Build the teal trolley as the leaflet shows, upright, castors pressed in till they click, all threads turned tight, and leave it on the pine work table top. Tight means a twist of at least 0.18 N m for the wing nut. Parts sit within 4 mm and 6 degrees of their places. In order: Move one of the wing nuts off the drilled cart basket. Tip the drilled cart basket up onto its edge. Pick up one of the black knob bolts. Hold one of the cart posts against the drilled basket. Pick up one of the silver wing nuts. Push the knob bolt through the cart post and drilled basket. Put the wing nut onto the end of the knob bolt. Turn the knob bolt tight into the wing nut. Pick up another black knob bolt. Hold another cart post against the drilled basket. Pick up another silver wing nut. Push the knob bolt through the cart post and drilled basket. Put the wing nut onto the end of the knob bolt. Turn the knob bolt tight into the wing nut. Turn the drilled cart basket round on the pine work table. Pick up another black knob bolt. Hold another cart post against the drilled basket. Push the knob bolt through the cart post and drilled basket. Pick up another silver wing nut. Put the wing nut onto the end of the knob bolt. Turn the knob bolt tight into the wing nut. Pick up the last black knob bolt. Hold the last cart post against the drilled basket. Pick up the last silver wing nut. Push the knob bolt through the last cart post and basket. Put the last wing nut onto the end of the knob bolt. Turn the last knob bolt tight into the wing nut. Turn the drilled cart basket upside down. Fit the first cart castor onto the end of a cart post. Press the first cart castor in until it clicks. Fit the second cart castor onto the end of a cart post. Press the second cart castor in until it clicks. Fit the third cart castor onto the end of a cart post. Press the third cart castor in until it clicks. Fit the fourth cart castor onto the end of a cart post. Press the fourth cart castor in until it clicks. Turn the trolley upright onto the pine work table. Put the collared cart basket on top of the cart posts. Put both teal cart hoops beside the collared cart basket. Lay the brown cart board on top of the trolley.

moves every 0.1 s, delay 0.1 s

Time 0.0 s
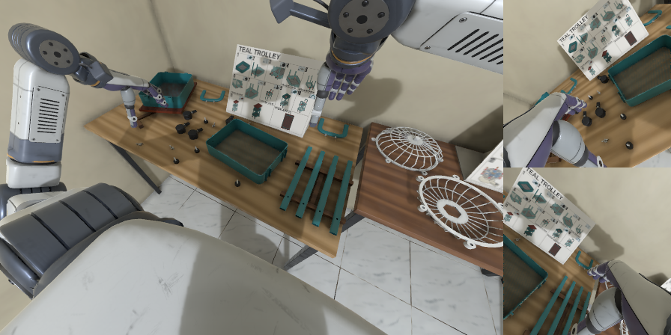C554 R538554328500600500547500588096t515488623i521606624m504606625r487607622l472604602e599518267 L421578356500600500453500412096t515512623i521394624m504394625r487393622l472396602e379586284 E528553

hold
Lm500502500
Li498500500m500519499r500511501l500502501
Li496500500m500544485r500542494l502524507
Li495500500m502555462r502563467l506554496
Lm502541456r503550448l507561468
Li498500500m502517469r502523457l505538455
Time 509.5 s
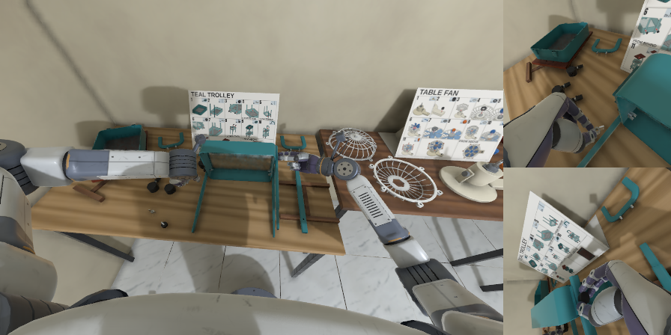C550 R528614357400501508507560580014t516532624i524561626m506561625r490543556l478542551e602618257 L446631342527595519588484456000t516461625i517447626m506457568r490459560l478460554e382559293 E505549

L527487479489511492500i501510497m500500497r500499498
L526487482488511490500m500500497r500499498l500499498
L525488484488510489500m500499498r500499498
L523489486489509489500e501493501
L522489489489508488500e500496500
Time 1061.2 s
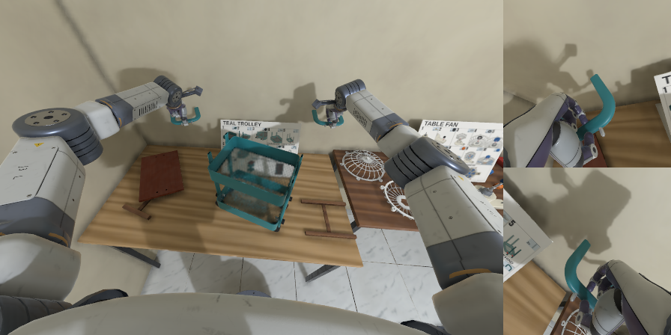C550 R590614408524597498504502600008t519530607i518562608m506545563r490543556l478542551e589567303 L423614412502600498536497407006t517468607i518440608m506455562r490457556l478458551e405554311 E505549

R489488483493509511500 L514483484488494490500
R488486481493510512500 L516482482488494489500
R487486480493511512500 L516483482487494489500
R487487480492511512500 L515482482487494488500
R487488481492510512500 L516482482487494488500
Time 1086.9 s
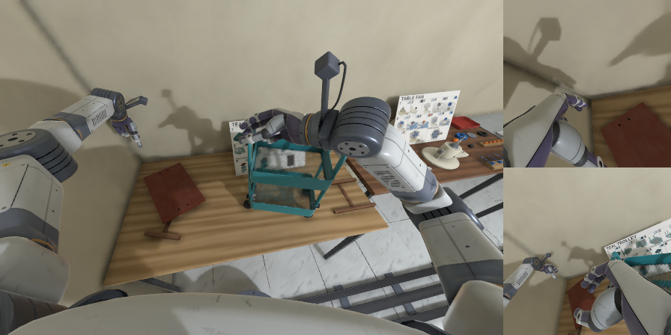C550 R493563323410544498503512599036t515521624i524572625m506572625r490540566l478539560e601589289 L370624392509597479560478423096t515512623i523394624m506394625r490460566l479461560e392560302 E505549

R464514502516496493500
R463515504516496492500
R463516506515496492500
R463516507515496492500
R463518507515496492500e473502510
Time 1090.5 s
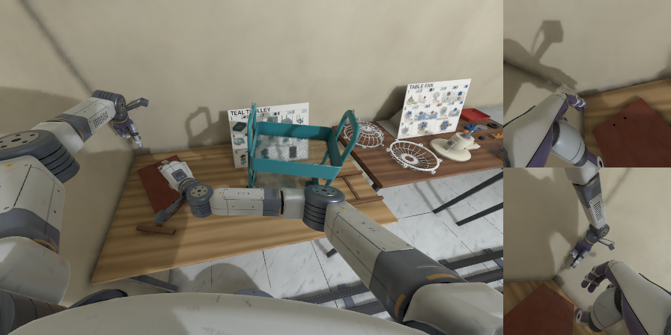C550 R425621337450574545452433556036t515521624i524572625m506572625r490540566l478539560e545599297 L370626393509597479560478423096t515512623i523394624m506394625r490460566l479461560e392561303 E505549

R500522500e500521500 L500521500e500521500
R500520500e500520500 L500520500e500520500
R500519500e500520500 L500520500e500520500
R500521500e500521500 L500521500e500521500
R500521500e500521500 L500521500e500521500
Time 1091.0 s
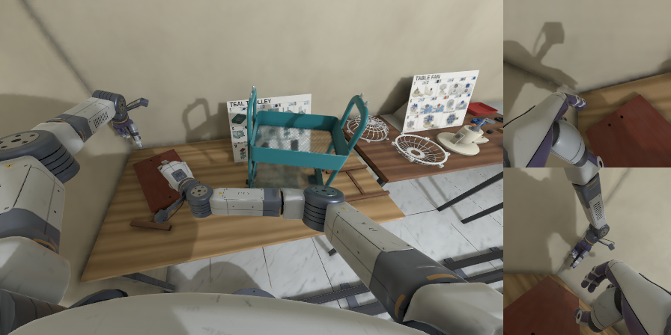C550 R425621337450574545452433556036t515521624i524572625m506572625r490540566l478539560e545598297 L370626392509597479560477423096t515512623i523394624m506394625r490460566l479461560e392560303 E505549

R500520500e500520500 L500520500e500520500
R500519500e500519500 L500519500e500519500
R500520500e500519500 L500519500e500519500
R500519500e500519500 L500519500e500519500
R500519500e500519500 L500519500e500519500
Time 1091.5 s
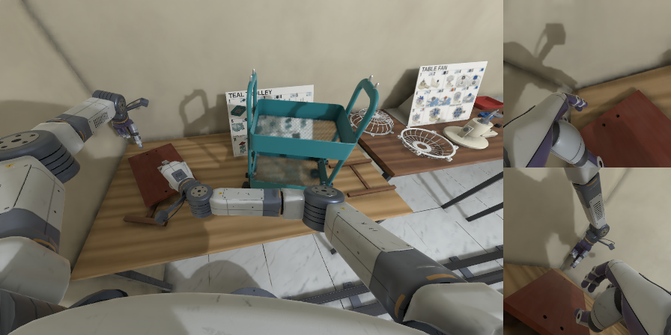C550 R425621337450574545452433556036t515521624i524572625m506572625r490540566l478539560e545598297 L370626393509597479560478423096t515512623i523394624m506394625r490460566l479461560e392560303 E505549

R500519500e500519500 L500519500e500519500
R500517500e500518501 L500517500e499518500
R500512500e500515503 L500512500e498516499
R500506500 L500506500
hold
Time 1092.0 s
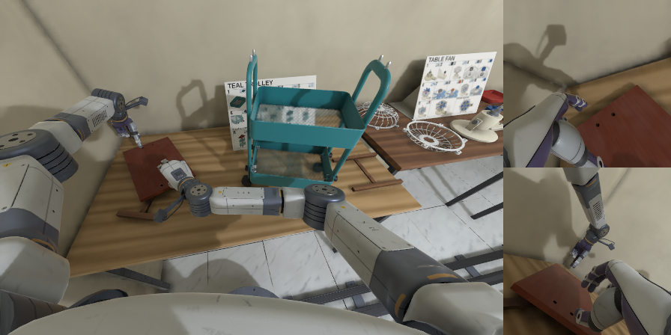C550 R425619337450574545452433556036t515521624i524572625m506572625r490540566l478539560e545597297 L370624392509597479560478423096t515512623i523394624m506394625r490460566l479461560e392560302 E505549

hold
hold
hold
R500505501 L500505500
R500508502 L501508499
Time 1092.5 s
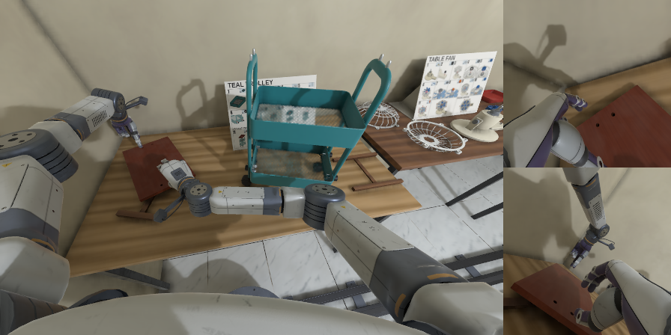C550 R425619337450574545452433556036t515521624i524572625m506572625r490540566l478539560e545598297 L370625392509597479560478423096t515512623i523394624m506394625r490460566l479461560e392561302 E505549

R500512502 L502512498
R499515503 L503515497500499500500
R499516503499500500500 L503516497
R499514503 L502515498
R498511502 L502512498
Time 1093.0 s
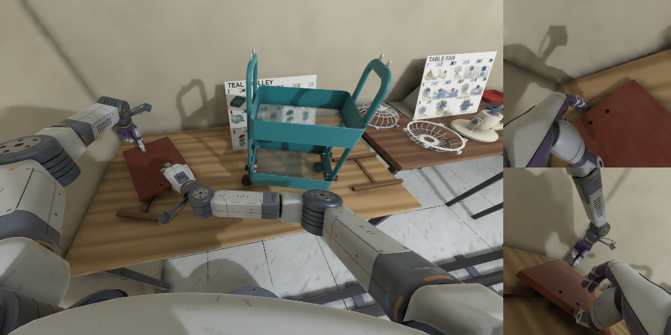C550 R425627339450574545451434557036t515521624i524572625m506572625r490540566l478539560e544601295 L371632391509597479561477424096t515512623i523394624m506394625r490460566l479461560e392563302 E505549

R497508502 L503508497
R497505503e496500500 L503504496
R496502504e495498502 L503501496
R496500504e495498501 L504500496
R496500504e495498500 L504499496
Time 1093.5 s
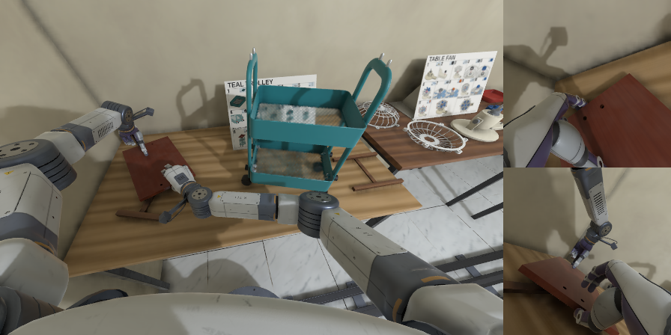C550 R423629340450574545451434557037t515520625i524572625m506572625r490540566l478539560e542602294 L373634390509597479561478424096t515512623i523393624m506393625r490460566l479461560e390565300 E505549

R497500504 L504500497i500502501
R497501504t500504500 L504501498i500504502
Rt501506500 L503501498i500506503m500505501
R499501503t501508499 Li500509503m500507501
Rt501509499 Li500510504m500508502
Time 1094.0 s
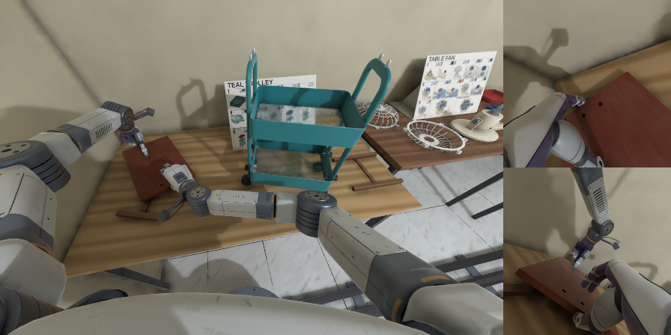C550 R422629341450575544451434557042t514515625i524572625m506572625r490540566l478539560e540601294 L374634389509597479561478424096t515512623i524388622m506389624r490460566l479461560e388564298 E505549

Rt501510499 Li500511504m500509502
Rt502511499 Li501512504m500509502
R499500503t502512499 L503501499i501513504m500510502
R499498503t502513499 L503499499i500513504m500510501
R498495503t502514499 L504496499i500513504m500511501
R498492502t502515498 L504493499i500513504
R499487501t502518498 L504489498i500513504m500511502
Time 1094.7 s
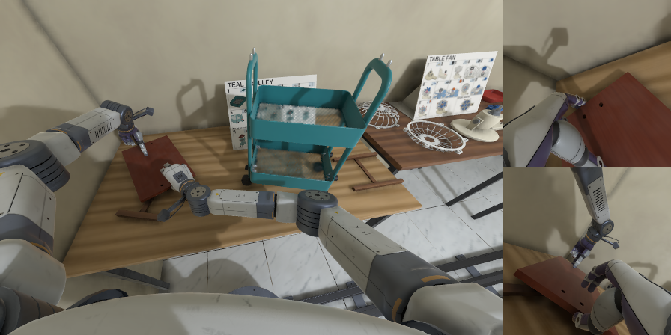C550 R423628341451575544451435557044t515513625i524572625m506572625r490540566l478539560e541601295 L374633389509597479561478424096t515512623i524392623m506392625r490460566l479461560e388563298 E505549

R499484502t502520497 L504486498i500513504
R499483503t502522497 L504484498i500514504
R498483503t502523496 L504485499i500515504m500510501
R498486503t502525496e499492505 L504488499i499516504m500511501
R498490503t502525496 L504493498499501499500
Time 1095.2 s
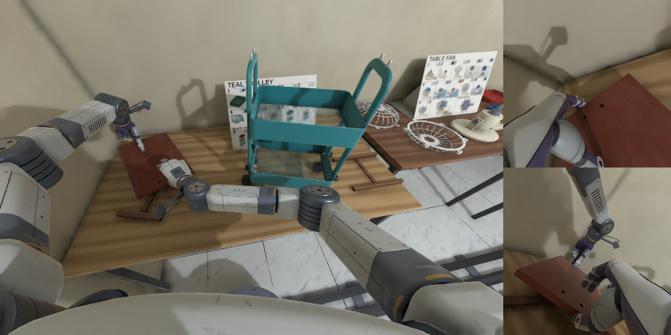C550 R423622341451575544451435557043t515514625i524572625m506572625r490540566l478539560e542598297 L373626389509597479561478424096t515512623i524393624m506393625r490460566l479461560e387561297 E505549

R499493503t502526495 L504497498
Rt503527495 L505498498
Rt503527494
Rt503527494 Li500515504
Rt503527494 Lm500511501
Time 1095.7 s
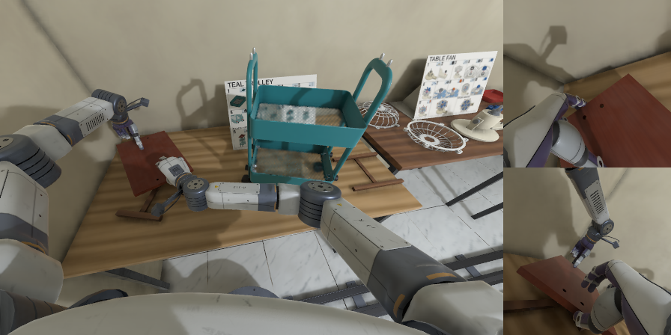C550 R423620341451575544451435558039t514518625i524572625m506572625r490540566l478539560e542596298 L373624389509597479561478424096t515512623i523393624m506393625r490460566l479461560e386560297 E505549

Rt503527494
Rt503527494
hold
Lm500513501
Rt503526493
